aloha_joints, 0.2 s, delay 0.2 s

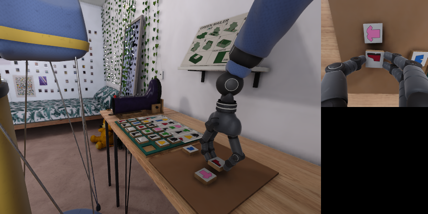R joints 76 78 -119 117 -52 -21 45, 449 -528 792, 1 0 -100, 22 98 0, 44, tips 0 -34 176, 15 33 178, -15 33 178. Torso joints 851. Camera -17 -719 1083, 66 71 -23, 74 -68 4
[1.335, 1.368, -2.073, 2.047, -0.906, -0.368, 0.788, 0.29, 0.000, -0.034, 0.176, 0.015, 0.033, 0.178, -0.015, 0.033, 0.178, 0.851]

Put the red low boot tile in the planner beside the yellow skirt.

[1.321, 1.318, -2.043, 2.185, -0.989, -0.455, 0.962, 0.19, 0.000, -0.013, 0.170, 0.015, 0.016, 0.174, -0.015, 0.016, 0.174, 0.851]
